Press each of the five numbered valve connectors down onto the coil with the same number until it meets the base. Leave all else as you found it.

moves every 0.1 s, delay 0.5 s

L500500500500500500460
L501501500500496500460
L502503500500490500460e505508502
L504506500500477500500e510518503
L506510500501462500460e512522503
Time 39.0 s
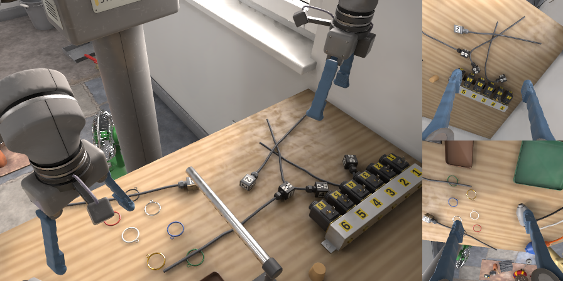C544 R454624324500600500439500420124e375573347 L565612398500600500560500580124e563518476

L509513500501449500460
L510515500501441499466e509522500
L511516500501436499500e508521500
L511516500501434499500
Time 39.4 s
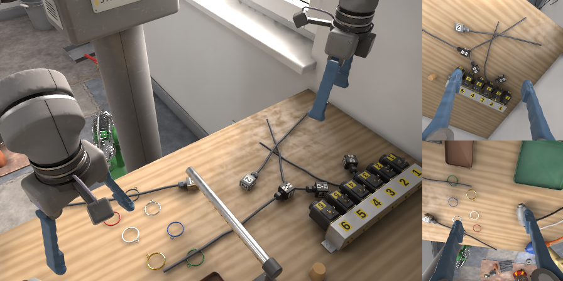C544 R454624324500600500439500420124e375573347 L565613398500600500553500585103e564520476

L512516500500433499500
L512517500501433498500
L512517500501433498500
L511517500501434498500
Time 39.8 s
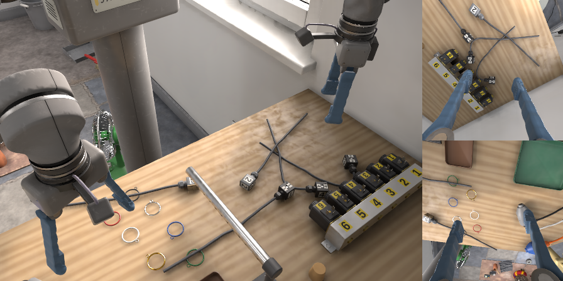C544 R454624324500600500439500420124e375573347 L568617398500600501498499600071e567526476

L511516500500434498500
L511516500500433498500
L512517500501433497500
L512517500501433497500
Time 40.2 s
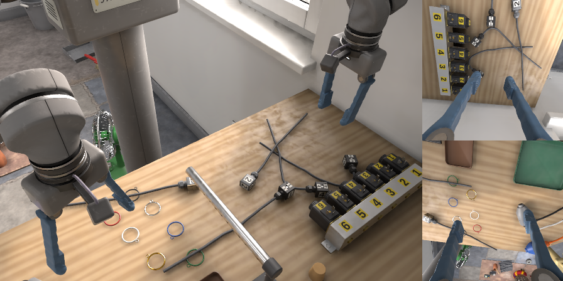C544 R454624324500600500439500420124e375573347 L571622398500600502440498580050e568530476

L511517500501433497500
L511516500501433497500e499509494
L511516500501433497500
L511517500501434496500
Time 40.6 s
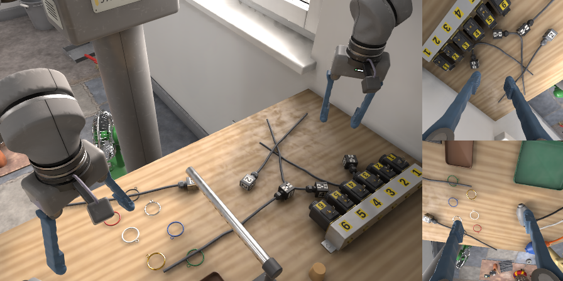C544 R454624324500600500439500420124e375573347 L575628398500600503401499512050e569535474

L512517500501434496500
L512517500501434496500
L512517500501433496500
L511516500501433495500
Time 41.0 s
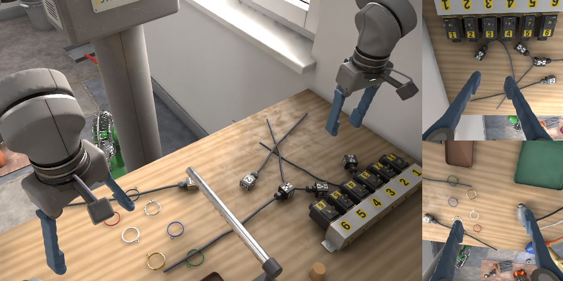C544 R454624324500600500439500420124e375573347 L579633398500600505417503444050e569538472

L511517500501433495500
L511516500500433495500
L511517500500433495500
L512517500500434495500
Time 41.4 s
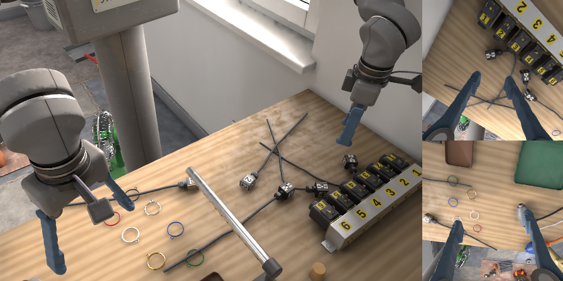C544 R454624324500600500439500420124e375573347 L582638398500600506473506404050e569542470

L512517500501434495500
L511517500501434495500
L510517500501439495500
L509519500501446495500e496513491
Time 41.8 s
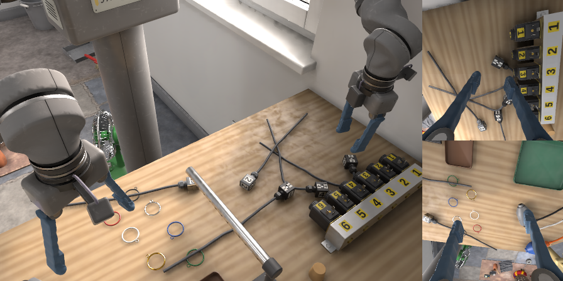C544 R454624324500600500439500420124e375573347 L586643398500600507544506410050e569547469

L507519500500460496500e496511492
L504517500500475497500e497510494
L502512500
L501507500500495499500
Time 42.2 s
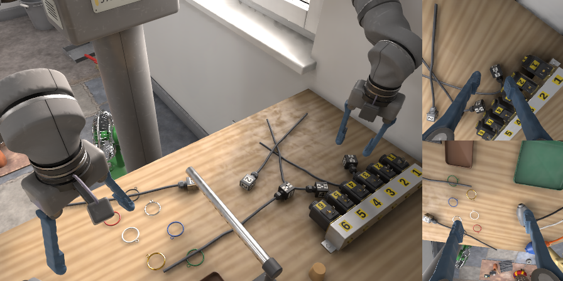C544 R454624324500600500439500420124e375573347 L589648398500600508591503459050e568551467

hold
hold
hold
L500501500
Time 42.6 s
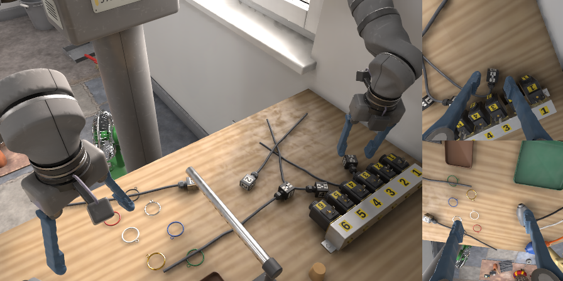C544 R454624324500600500439500420124e375573347 L591653398500600509600500492050e567554465

L500506500
L500512500
L500517500
L500518500
L500516500
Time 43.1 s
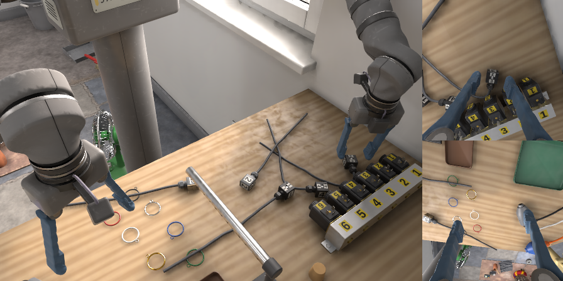C544 R454624324500600500439500420124e375573347 L591654398501600509600500495050e567555464

L499512500499499501500
L500507500
hold
L500502500500500500500
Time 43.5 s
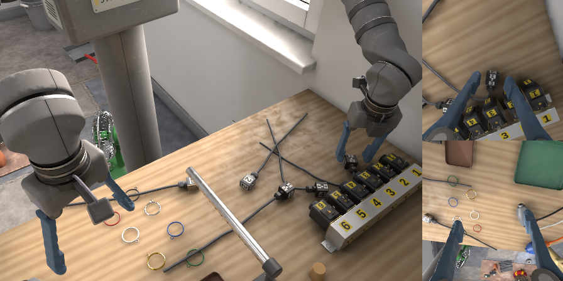C544 R454624324500600500439500420124e375573347 L591658398501600509600500495050e566557464

L500501500500500500460
L500500500500500500460
L500500500500500500460
hold
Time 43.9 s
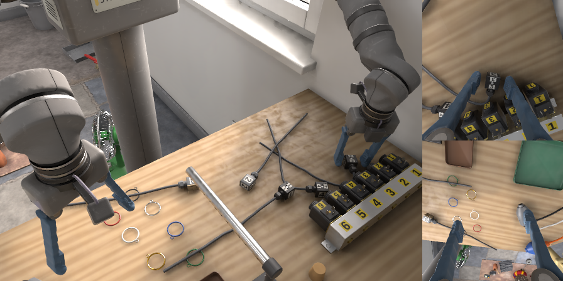C544 R454624324500600500439500420124e375573347 L591662398500600508600501496050e566560463

hold
L500500500500500500466
hold
hold
hold
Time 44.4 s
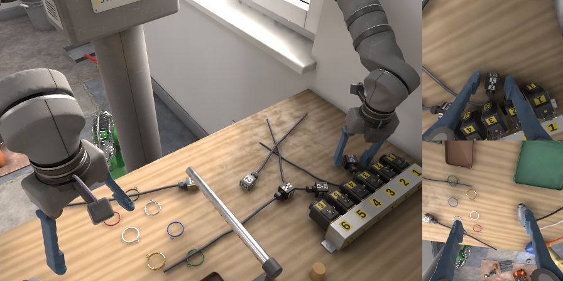C544 R454624324500600500439500420124e375573347 L591662398500600508600501496045e566560463

hold
L500495500
L499489500499500499500
L499477500498500498500
L500466500496501498500
L502457495494503498500
L505453489492506498500
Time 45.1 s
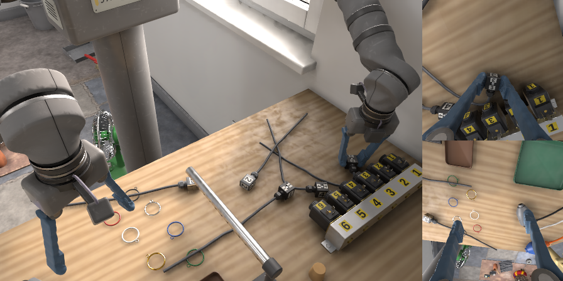C544 R454624324500600500439500420124e375573347 L591662398500600508600501496026e566560463

L510457476491511497500
L514462465490516495500
L517467456489520494500
L519472451489523493500
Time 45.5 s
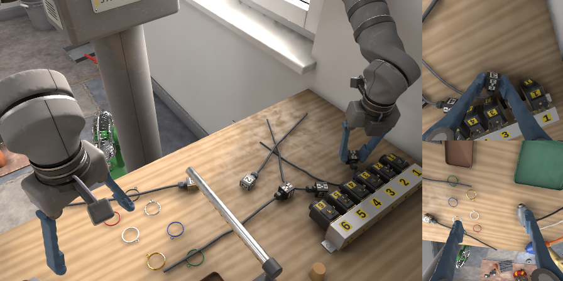C544 R454624324500600500439500420124e375573347 L590656398502600507600499495026e567556465

L518475453491525493500
L516481460493528492500
L510488472497532493500
L505494484500536493500
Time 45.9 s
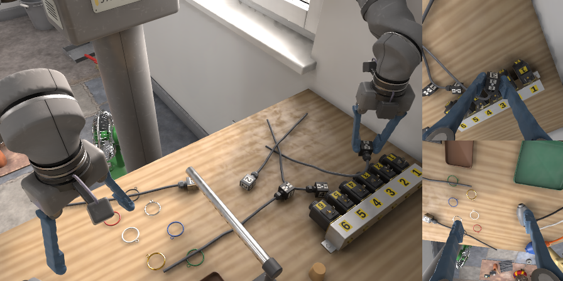C544 R454624324500600500439500420124e375573347 L594641389506600495598493481026e568549468

L500498493503539494500
L497501498505541494500
L496502501506541495500
L496503502506542495500
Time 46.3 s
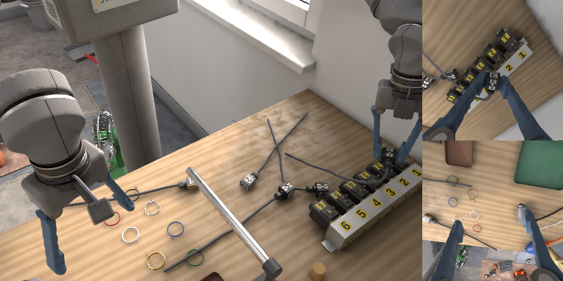C544 R454624324500600500439500420124e375572347 L599635376510598485588484454026e565550462

L496503502506542495500
L495504502506542496500
L495504502506542496500
L496504503506542496500
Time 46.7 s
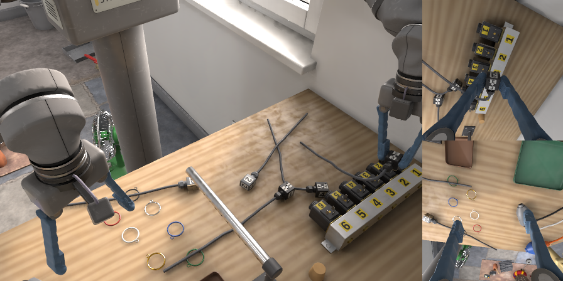C544 R454624324500600500439500420124e375572347 L599635374510598485560482422026e564550460

L496504503506542496500
L496504503506542497500
L495504502506543497500
L495503502505543497500
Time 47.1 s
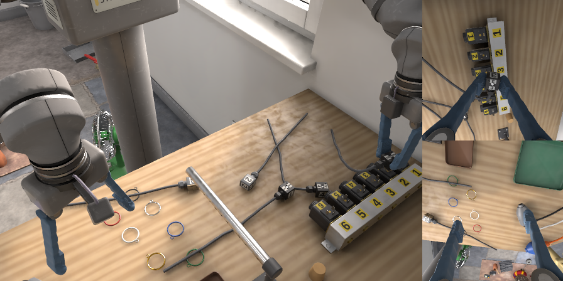C544 R454624324500600500439500420124e375573347 L598636375508599487519486403026e563551459

L495503502505543497500
L496504503505542498500
L497506502504539498500
L498509501504534499500
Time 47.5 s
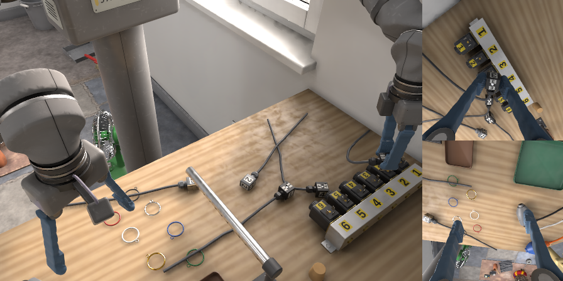C544 R454624324500600500439500420124e375573347 L596637376506599490474492404026e562552458

L500514499503526499500
L501517497502517499500
L502517496501510499500
L503513497
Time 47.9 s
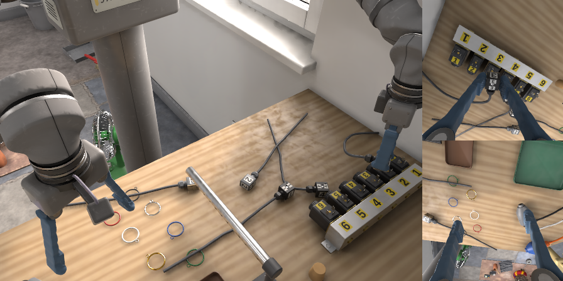C544 R454624324500600500439500420124e375573347 L595638376505600492438497421026e562552457

L502508497
hold
hold
L500501500
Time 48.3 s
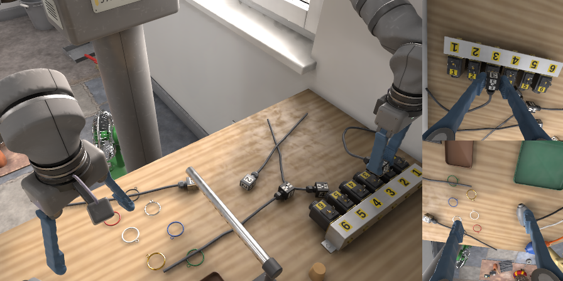C544 R454624324500600500439500420124e375573347 L595643376504600494419500441026e559556453

hold
hold
hold
hold
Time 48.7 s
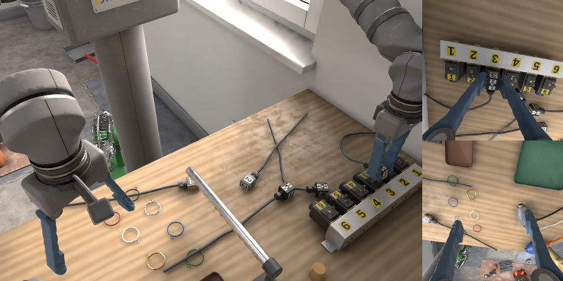C544 R454624324500600500439500420124e375572347 L595645375504600494418500443026e558558452

hold
L500496492497500498500
L500493484495501497500
L500493474492501495500
L500498469490501494510
L501506474492500495500
L501514482
L501516491
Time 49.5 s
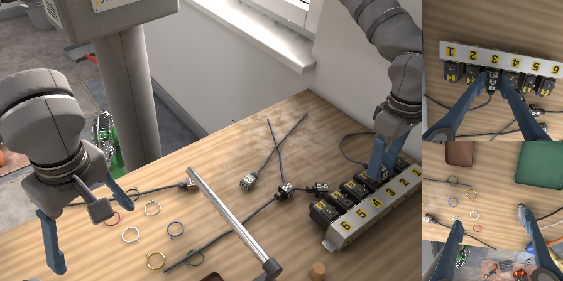C544 R454624324500600500439500420124e375573347 L595644374506600492418500443026e558558452

L501516496499501499500
L502512497499501499490
L502510496
L503508495
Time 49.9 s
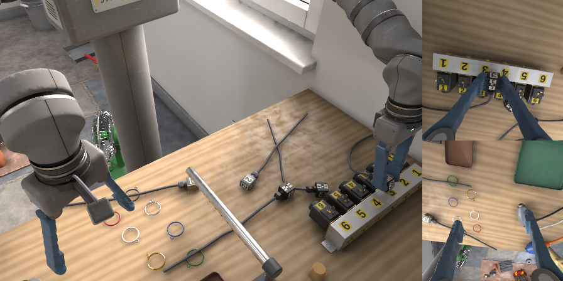C544 R454624324500600500439500420124e375573347 L595645366511598484418500443026e556560450

L503506495
L503505496
hold
L501503499500500500497
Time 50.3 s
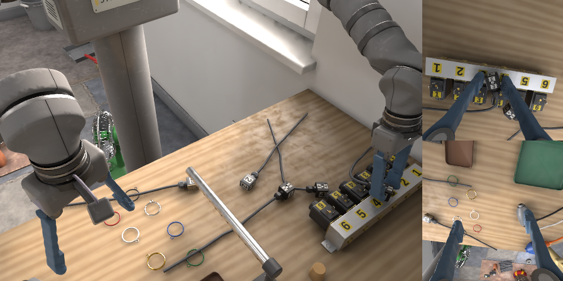C544 R454624324500600500439500420124e375572347 L596649364511598483417500444036e555563449

L500503500500500500490
L500503501500500500490
L500503501500500500490
hold
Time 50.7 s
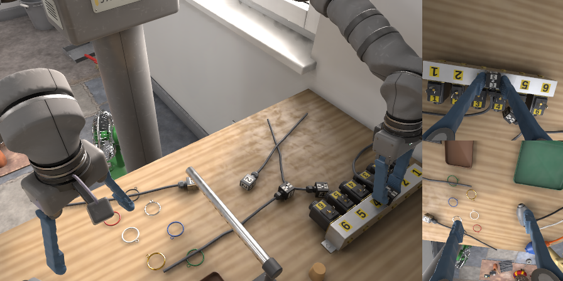C544 R454624324500600500439500420124e375572347 L597650363511598483417500444028e552566446

hold
L500495501
L500487502
L500482507
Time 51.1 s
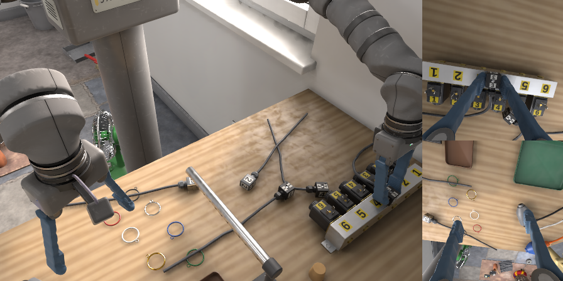C544 R454624324500600500439500420124e375573347 L597650363511598482418499443027e552566446

L500481514500501500500
L498488526500502500500
L496495536500503501500
L495500535e530478540
L495503529500502501500
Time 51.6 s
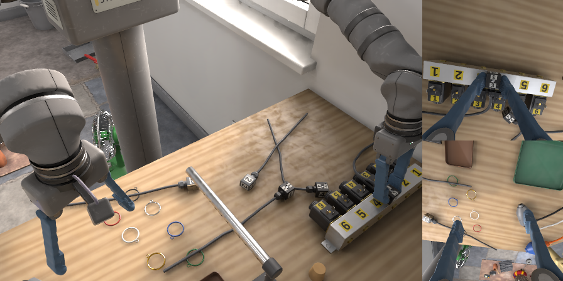C544 R454624324500600500439500420124e375573347 L597647363512598482418500443027e553563447

L496503518
hold
hold
hold
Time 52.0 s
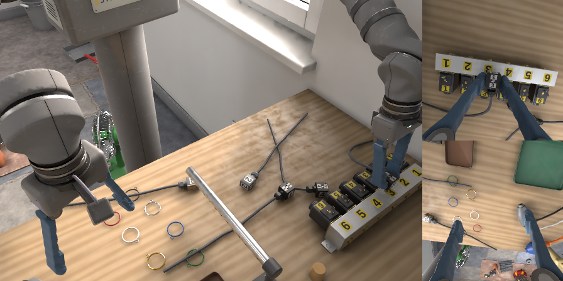C544 R454624324500600500439500420124e375573347 L596645372512598482417500445027e563556459

hold
hold
L500503500500501500500
L500506500
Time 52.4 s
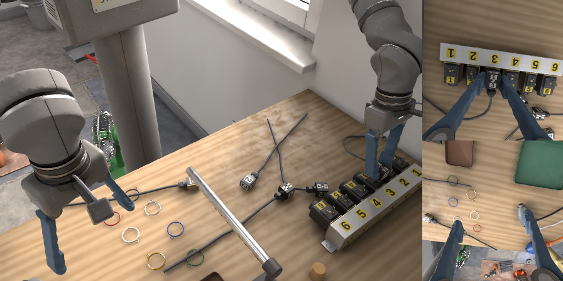C544 R454624324500600500439500420124e375573347 L595645376511598482416499446027e566553464

L500509500
L500509500
L500511501
L500513501
L501516500
L501519500
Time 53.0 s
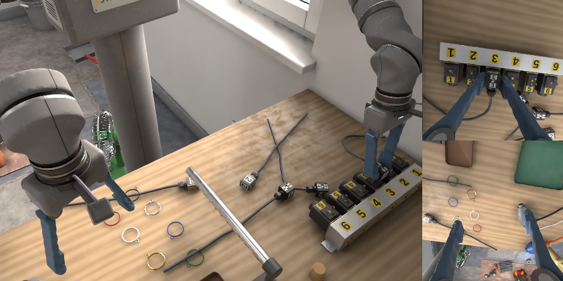C544 R454624324500600500439500420124e375573347 L595646376511598482416499446027e566554464

L501520500
L501520500
L501513500
L501509501
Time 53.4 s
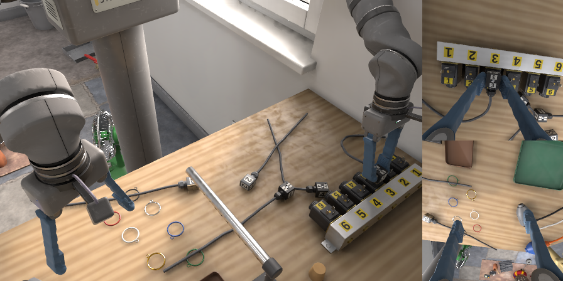C544 R454624324500600500439500420124e375572347 L595648376511598482416499446027e566555463

L501503501
L501499501
L500498500
hold
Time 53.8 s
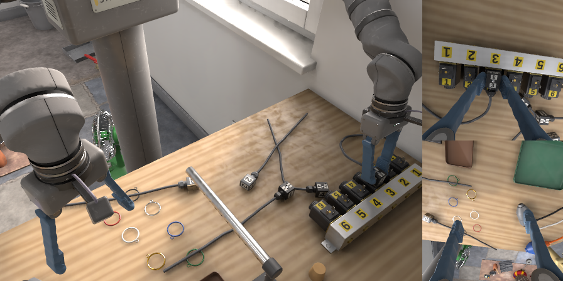C544 R454624325500600500439500420124e375572347 L595650376511598481416499446027e566557463

hold
hold
L500498500500501500510
L500498500500501500507
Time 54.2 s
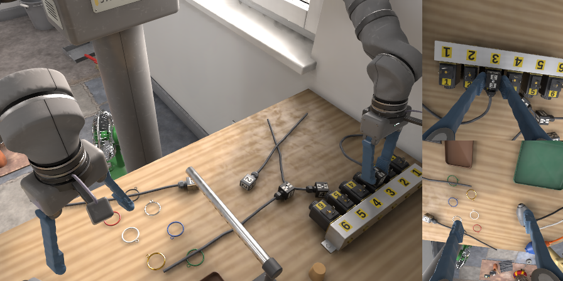C544 R454624324500600500439500420124e375572347 L595650376511598481416499446027e566557463

hold
hold
hold
L500500501501500500500
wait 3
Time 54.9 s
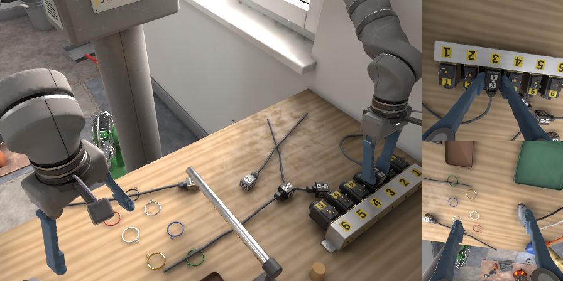C544 R454624324500600500439500420124e375573347 L595650376511598482416499446034e566556463

L500495500
L500488500
L500478500
L499472500500501500500
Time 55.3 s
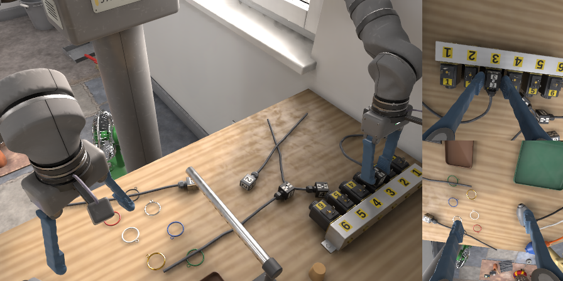C544 R454624324500600500439500420124e375572347 L595650376511598482416499446034e566556463

L493476501501504501500
L484485501501508502497
L466496503503517504500
L451504503504525505500
